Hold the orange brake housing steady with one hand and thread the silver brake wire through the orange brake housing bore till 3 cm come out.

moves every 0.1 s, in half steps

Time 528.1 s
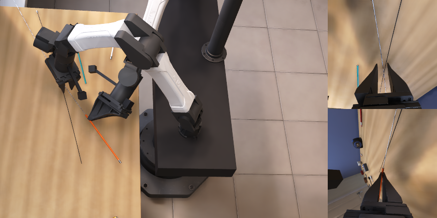C560 R489858438449547428543587526005 L468870472485599507417491444026

L483504527
hold
hold
L501500498500498500474
hold
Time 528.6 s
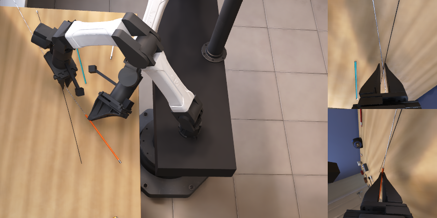C560 R489858438449547428543587526005 L466870475484599507418491444003

hold
hold
hold
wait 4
L508498486502500501500
L518496471
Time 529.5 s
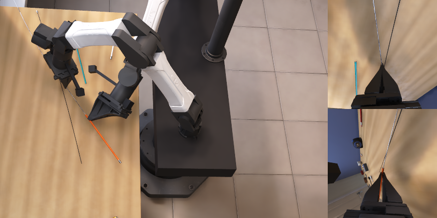C560 R489858438449547428543587526005 L467870474484598507418491444000

L532494454504500500500
L539492442506500501500
L545488436508500502500
L544488437508502502500
L542488441506502501500
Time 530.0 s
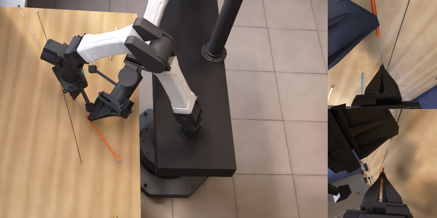C560 R489858438449547428543587526005 L475868461483598512418492444000

L537490445506502501500
L530492455504500500500
L522494469504500500500
L512496482
L507498492
